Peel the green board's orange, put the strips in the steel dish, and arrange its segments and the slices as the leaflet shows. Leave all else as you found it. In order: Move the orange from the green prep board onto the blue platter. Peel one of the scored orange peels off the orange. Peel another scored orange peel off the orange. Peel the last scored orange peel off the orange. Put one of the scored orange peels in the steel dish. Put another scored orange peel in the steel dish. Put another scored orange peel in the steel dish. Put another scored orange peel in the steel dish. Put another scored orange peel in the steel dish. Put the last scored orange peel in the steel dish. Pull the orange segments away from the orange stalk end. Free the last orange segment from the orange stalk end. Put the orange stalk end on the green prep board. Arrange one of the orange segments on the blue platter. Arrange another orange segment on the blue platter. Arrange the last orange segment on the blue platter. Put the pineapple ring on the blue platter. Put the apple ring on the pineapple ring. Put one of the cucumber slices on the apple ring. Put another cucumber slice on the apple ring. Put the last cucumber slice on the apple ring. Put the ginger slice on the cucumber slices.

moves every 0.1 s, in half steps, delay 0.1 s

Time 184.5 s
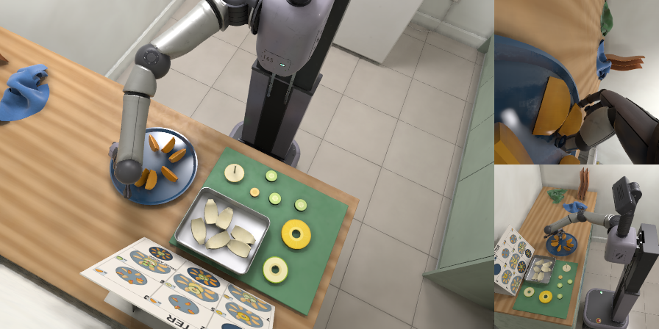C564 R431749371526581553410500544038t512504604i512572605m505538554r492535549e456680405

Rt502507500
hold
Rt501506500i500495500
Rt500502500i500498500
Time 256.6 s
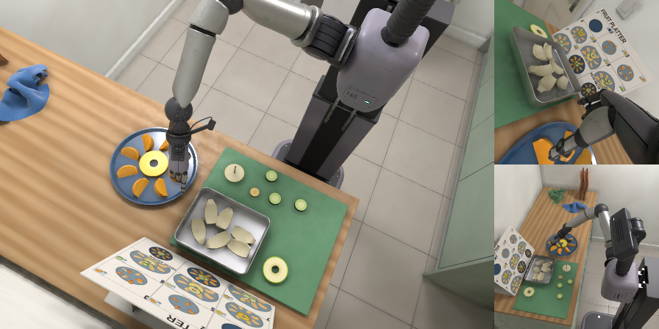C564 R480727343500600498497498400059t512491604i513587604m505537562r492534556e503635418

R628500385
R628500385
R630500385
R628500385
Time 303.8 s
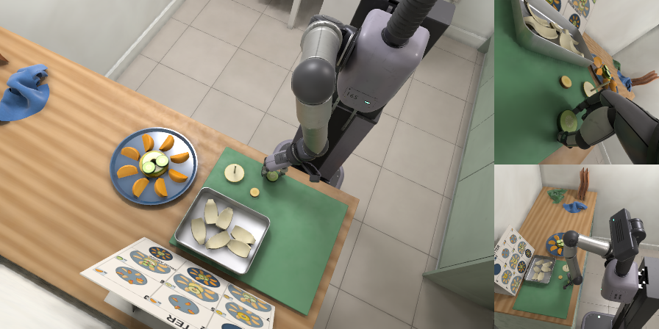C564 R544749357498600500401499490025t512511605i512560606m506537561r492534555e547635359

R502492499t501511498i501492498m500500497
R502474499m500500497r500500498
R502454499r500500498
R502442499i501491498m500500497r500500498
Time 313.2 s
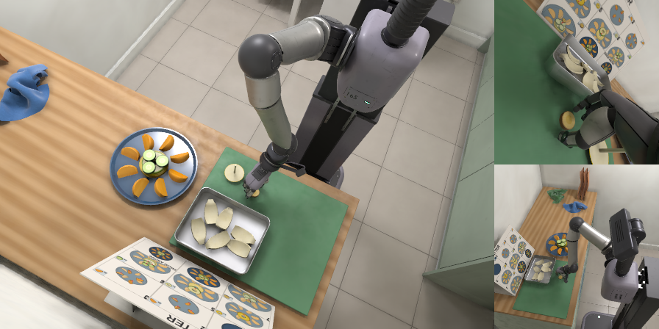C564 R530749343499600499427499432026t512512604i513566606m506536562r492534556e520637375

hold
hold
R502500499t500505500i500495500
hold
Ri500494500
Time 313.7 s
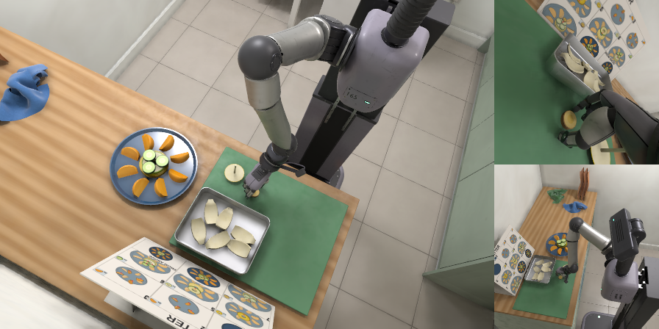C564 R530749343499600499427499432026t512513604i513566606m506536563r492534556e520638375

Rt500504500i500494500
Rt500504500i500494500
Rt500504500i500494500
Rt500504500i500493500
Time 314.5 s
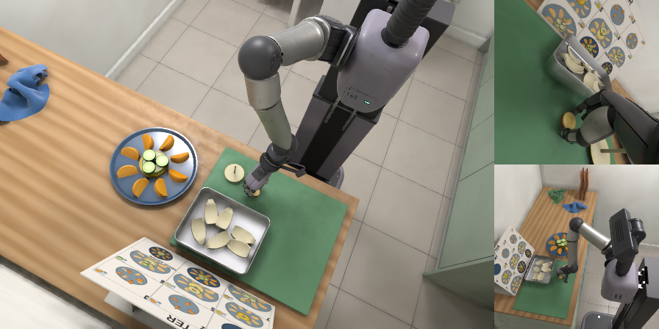C564 R530749342499600499427498432016t512518605i512556606m506536562r492534556e520638375

R503474501m500500497
R502456499t501509499m500500497r500500498
R502442499r500500498e504450530
R502436499e508444535
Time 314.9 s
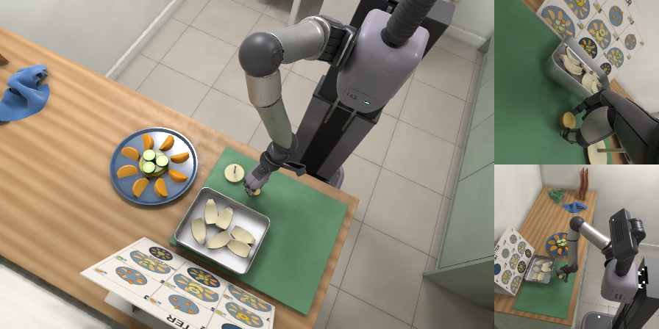C564 R530746342499600499427499432015t512518604i513555605m506536559r492534553e521635376

R502434499m500500497r500500498
R494432502500498500500
R483426506500496500500
R458428512500490500500m500500498r500501498
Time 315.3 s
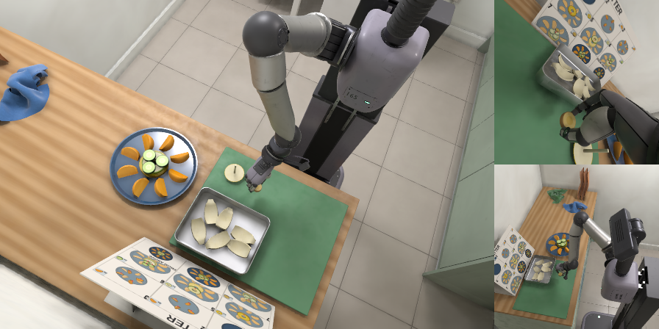C564 R530737342499600499427498432015t513519605i513555605m506536555r492534550e522626381

R423438522500484500500
R390456531500478500500
R365474537500474500500m500501499r500501499
R351488541501472502500
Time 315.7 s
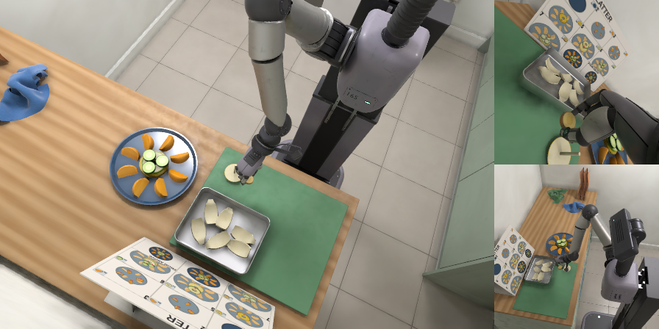C564 R520727345499600499432498427015t513519605i513555605m506536554r492535548e521617395

R346496543501472502500
R342498545501470502500
R342500545501470502500
R341500547501470502500
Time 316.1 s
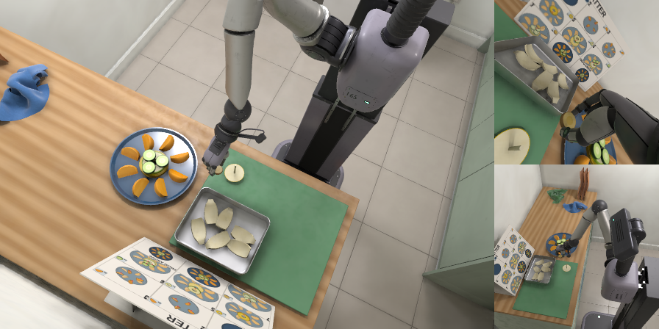C564 R497725350499600498444498417015t513519605i513555605m506537553r492536548e514619411

R341500547501470502500
R342502545501470502500
R346504543501472502500
R363518540501474502500e458586525
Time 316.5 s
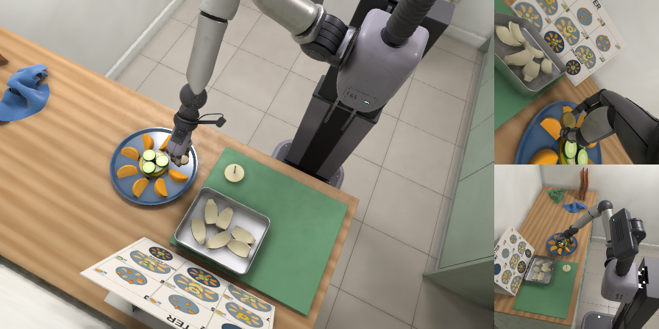C564 R472725357499600498458498409015t513519605i513555605m506537553r492536548e507627423

R391540533502480499500e461590511
R425558523500486500500e466588501
R458568514
R480558509
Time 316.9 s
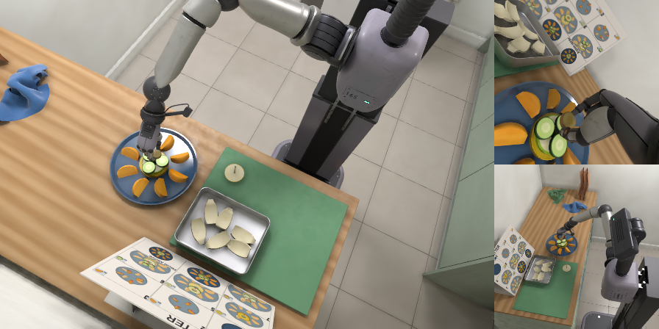C564 R453730362500600499470499405015t513519605i513555605m506537553r492536548e501641425

R493536504
hold
hold
hold
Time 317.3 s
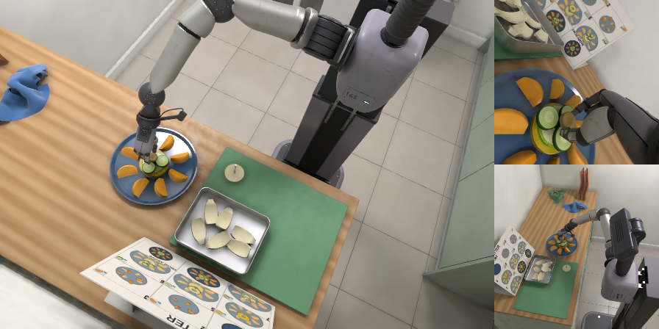C564 R451738363500600498471498404015t513519605i513555605m506537553r492536548e499648425

hold
R503506497
R503516495
R503520495
R503520495
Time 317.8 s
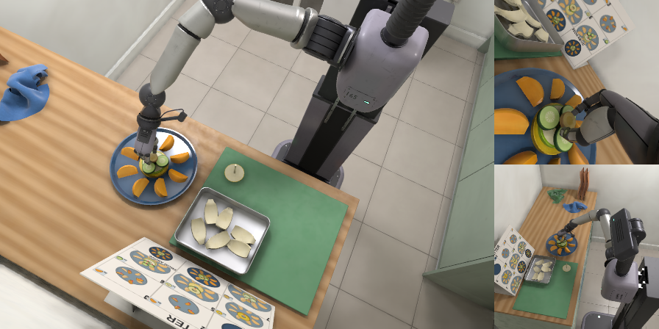C564 R451739363499600498471498404015t513519605i513555605m506537553r492536548e498649425

R503514497
hold
hold
hold
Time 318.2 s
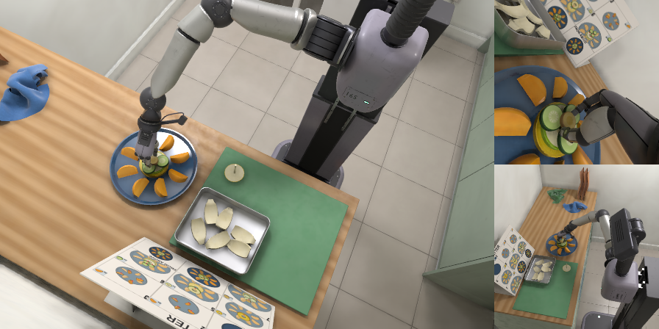C564 R451742362499600498471498404015t513519605i513555605m506537553r492536548e498651424

hold
Rt501507498i501493498r500501499
Rt500503500i500497500r500500499
Rt500499500i500501500r500499500
Rt500498500i500502500r500499501
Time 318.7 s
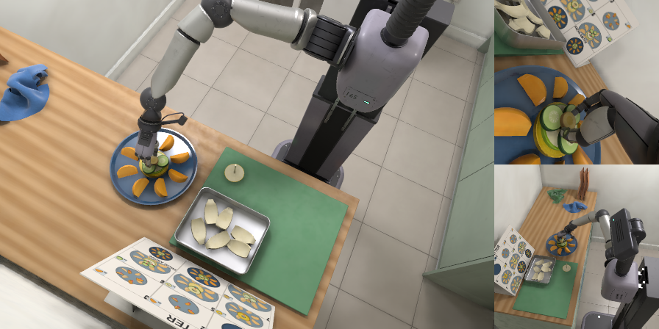C564 R451742362499600498471498404016t513518605i513556606m506537553r492536547e498651424

Rt500497500i500503500r500500501
Rt500496500i500504500
Rt500493500i500508500m500499504r500499503
Rt500493500i500508500m500499506r500499505
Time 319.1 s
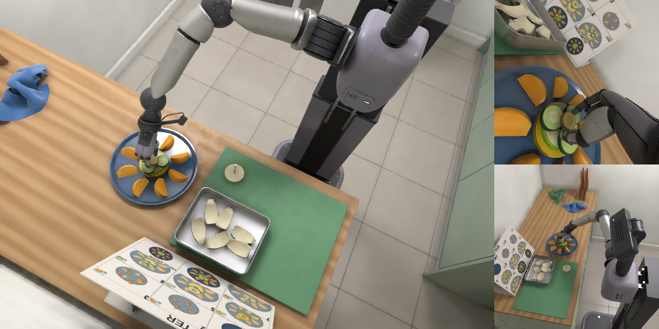C564 R451742362499600498471498404021t512515605i513560606m506537553r492535548e498651424

Rt501494500i500505500m500499506
Rt501498500m499500505r500499504
R502496499t500503500m499500504r500500503
R502484499r500500502
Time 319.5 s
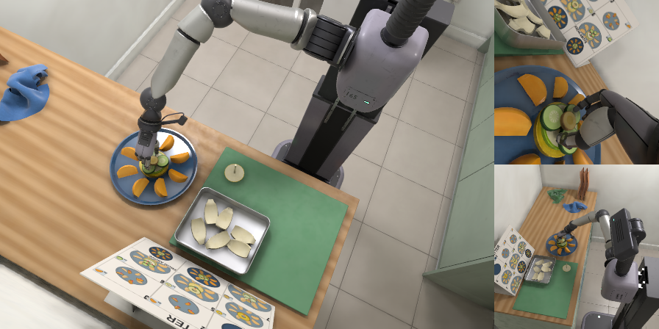C564 R451742362499600498471498404029t513509605i513566606m505536560r492534554e498651424

R502466499
R502438499r500500501
R505416503
R517408526
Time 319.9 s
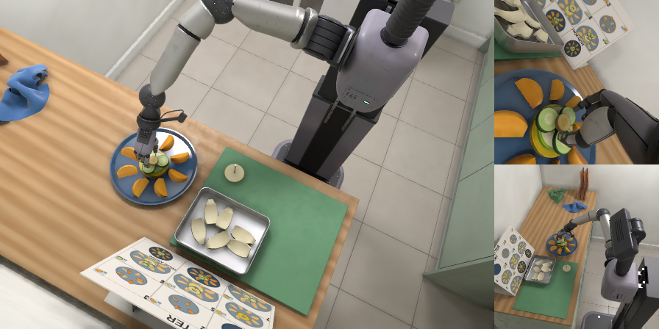C564 R451737362499600498471498404026t513512605i513566606m505536562r492534555e499648425

R530410553
R543426576
R549444589e546424554
R555458593501498497500e552414523
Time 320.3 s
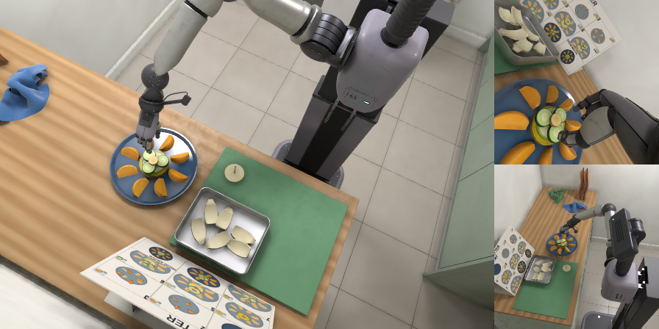C564 R455723369499600498471497404026t513513605i513566606m505536562r492534556e503637431

R557462599e559400488
R558460605502500499500e565398468
R558456609e567404461
R555454608e564418459
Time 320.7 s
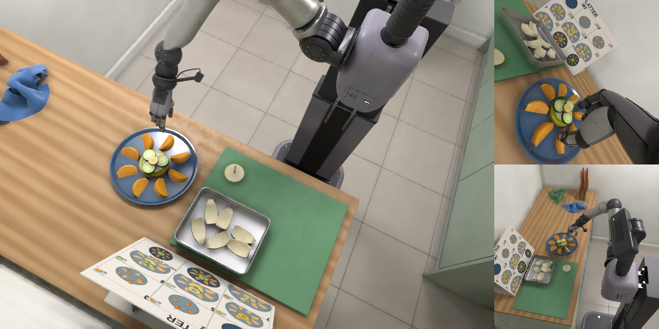C564 R463718385500600498472499404026t513513605i513566606m505536562r492534556e512623433

R548460592e553438463
R538470569e538458468
R525482542e521478476
Re509490484
